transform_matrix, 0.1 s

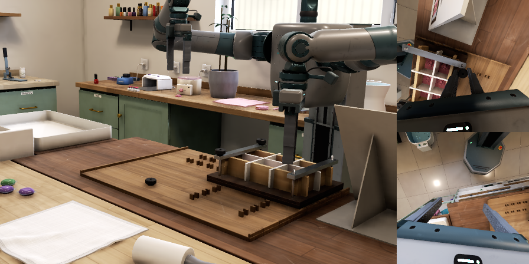R 468 -231 274, 0 0 -100, 0 100 0, 128. L 534 541 130, 0 0 -100, 70 71 0, 29. Base. Camera 1249 1432 425, -46 -87 -21, -89 46 3
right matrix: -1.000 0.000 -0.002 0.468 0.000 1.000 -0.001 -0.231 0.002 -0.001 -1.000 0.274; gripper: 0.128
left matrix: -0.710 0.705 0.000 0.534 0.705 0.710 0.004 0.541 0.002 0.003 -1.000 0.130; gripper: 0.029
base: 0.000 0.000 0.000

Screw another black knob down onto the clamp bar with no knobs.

right matrix: -1.000 0.000 -0.001 0.468 0.000 1.000 0.000 -0.231 0.001 0.000 -1.000 0.274
left matrix: -0.709 0.705 0.000 0.534 0.705 0.709 0.004 0.541 0.003 0.003 -1.000 0.127; gripper: 0.000
